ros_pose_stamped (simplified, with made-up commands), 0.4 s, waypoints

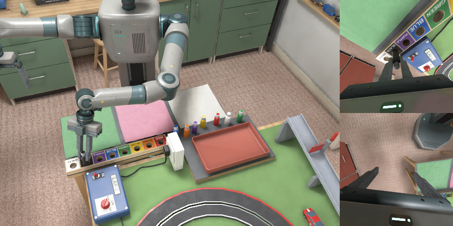R 449 -502 232, 0 0 -100, 0 100 0, 128. L 718 -181 75, 39 -14 -91, 34 94 0, 24. Camera 1424 136 1130, -66 4 -75, 4 100 1
right_pose: {position: {x: 0.4491, y: -0.5023, z: 0.2317}, orientation: {x: 0.000, y: -1.000, z: 0.000, w: 0.001}}
right_gripper: {position: 0.1280}
left_pose: {position: {x: 0.7181, y: -0.1809, z: 0.0748}, orientation: {x: 0.168, y: 0.962, z: -0.037, w: 0.211}}
left_gripper: {position: 0.0245}

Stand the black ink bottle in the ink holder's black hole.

right_pose: {position: {x: 0.4489, y: -0.5022, z: 0.2318}, orientation: {x: 0.000, y: -1.000, z: 0.000, w: 0.001}}
left_pose: {position: {x: 0.7180, y: -0.1809, z: 0.0623}, orientation: {x: 0.168, y: 0.962, z: -0.037, w: 0.212}}
left_gripper: {position: 0.0210}
